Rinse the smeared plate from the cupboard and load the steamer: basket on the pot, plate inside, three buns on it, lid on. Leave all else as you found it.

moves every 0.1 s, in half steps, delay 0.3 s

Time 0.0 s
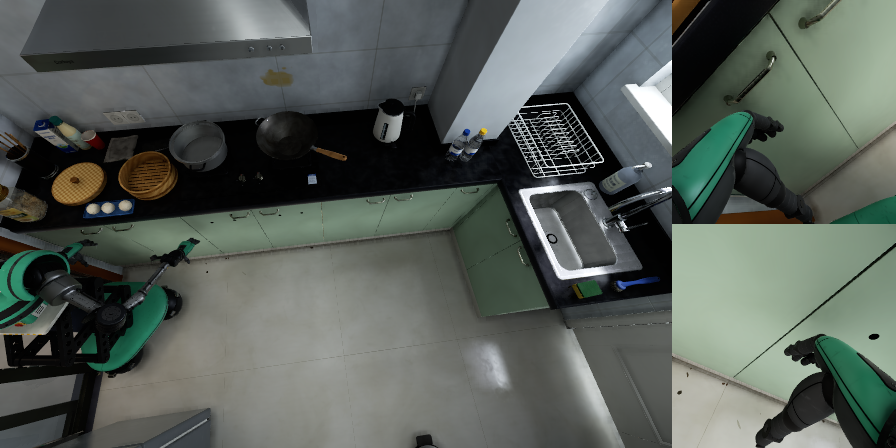C566 R299873369500600500502500600096t515488623i521606624m504606625r487607622l472604602e282786272 L176854358499600500499500400096t515512623i521394624m504394625r487393622l472396602e109831288

hold
B499498498
B496493493
B492486485
B487480478
B483474471
B480469466
B478465461
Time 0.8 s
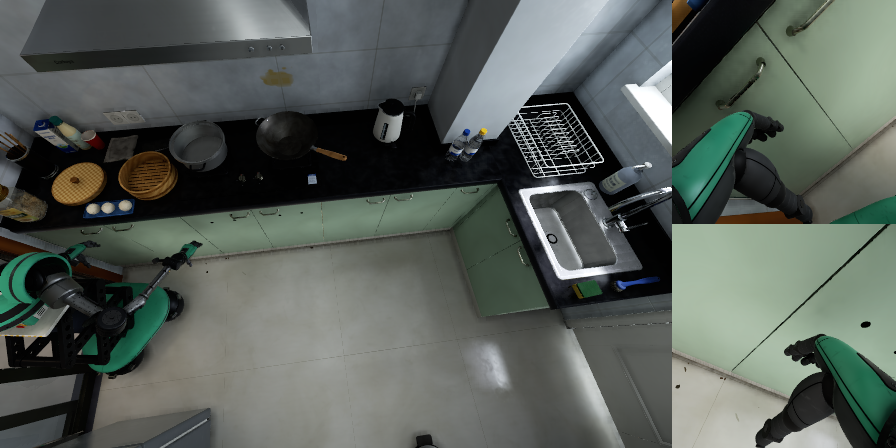C566 R305873363500600500505500600096t515488623i521606624m504606625r487607622l472604602e285786268 L182854356500600499496499400096t515512623i521394624m504394625r487393622l472396602e112831287

B476462457
B474460455
B473459454
B473459455
B475461456
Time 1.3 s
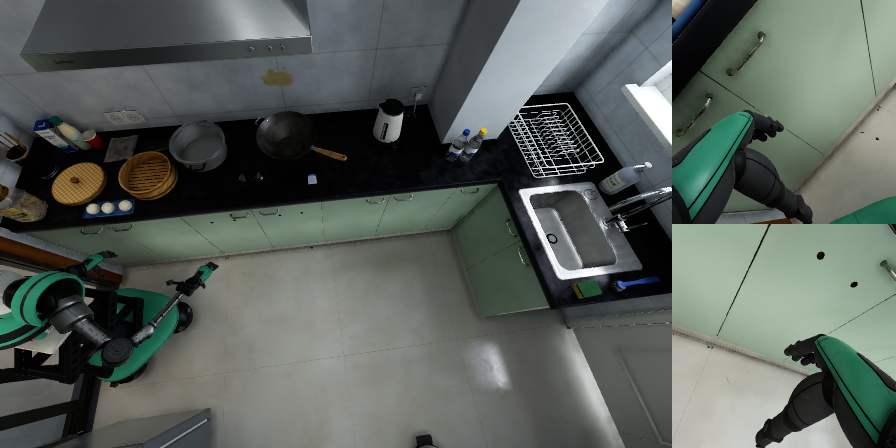C566 R332873330500600500519500598096t515488623i521606624m504606625r487607622l472604602e298786241 L210854340499600500482499402096t515512623i521394624m504394625r487393622l472396602e129831283

B477464460
B479467464
R498498501 B482471469
B486477474
B490484481
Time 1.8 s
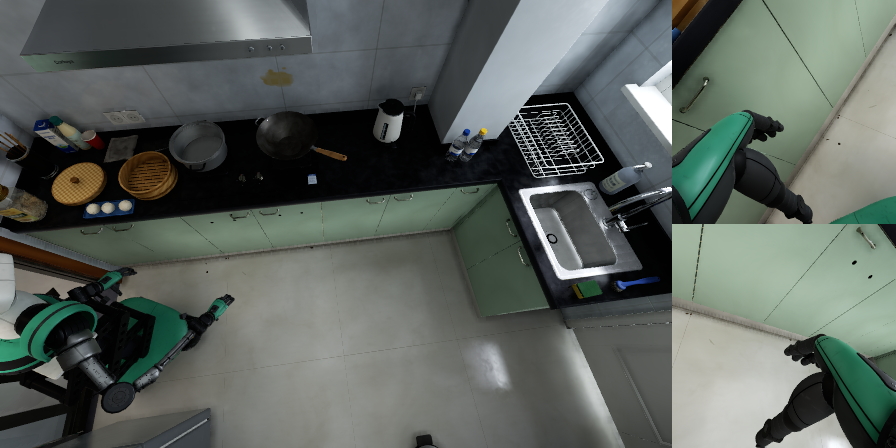C566 R358873288500600501534499594096t515488623i521606624m504606625r487607622l472604602e310786206 L239854318499600500467500406096t515512623i521394624m504394625r487393622l472396602e150831275

B494490489
hold
hold
hold
hold
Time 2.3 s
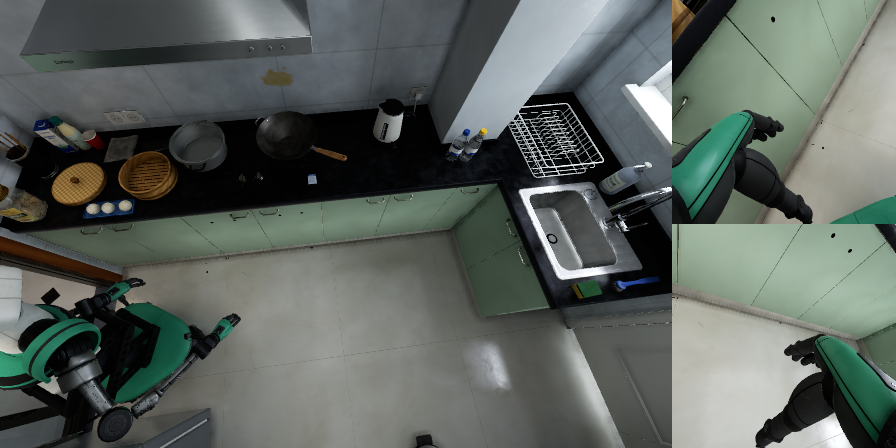C566 R367873268500600501541499591096t515488623i521606624m504606625r487607622l472604602e313786187 L250854306499600500460500408096t515512623i521394624m504394625r487393622l472396602e160831269

hold
hold
hold
hold
R500506500 L500506500
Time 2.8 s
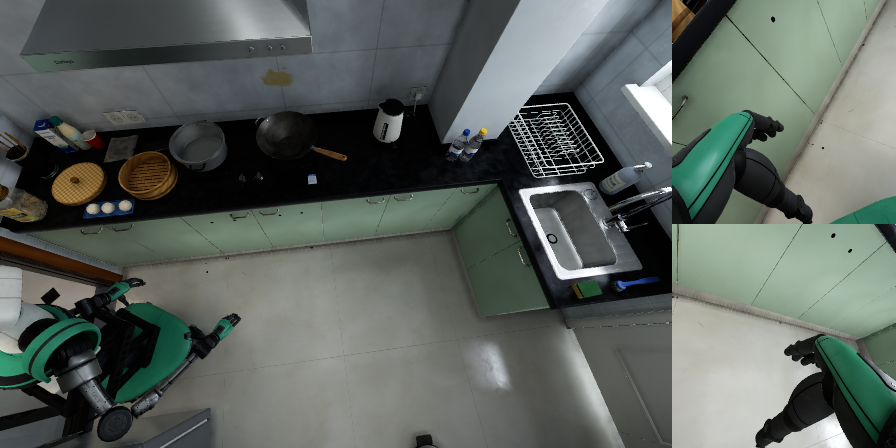C566 R367873268500600501541500591096t515488623i521606624m504606625r487607622l472604602e313786186 L250854307499600500460500408096t515512623i521394624m504394625r487393622l472396602e160831269

R499518498e500514503 L499518498e500516500
R499530498498500501500e498526504 L499530498498500501500e501532502
R499538498e495536504 L500538500e503546508
R501538502e495538504 L501536502e501554532
R500538500e495538504 L500538500e499562556
R500530503e495534504 L500536500e501556549
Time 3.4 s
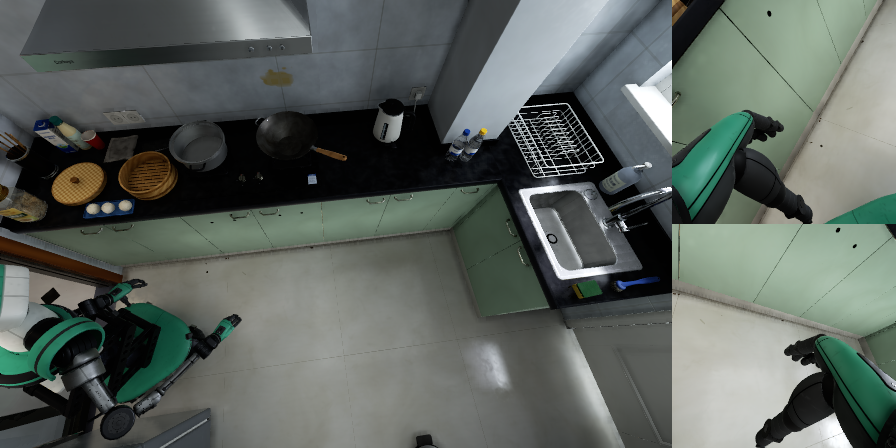C566 R366878268499600500541501591096t515488623i521606624m504606625r487607622l472604602e314789187 L250859306499600499460499408096t515512623i521394624m504394625r487393622l472396602e160834269

R501522502e494526502 L499532498497500500500e502540523
R501508502502500499500 L499520498496500501500e501520504
hold
hold
hold
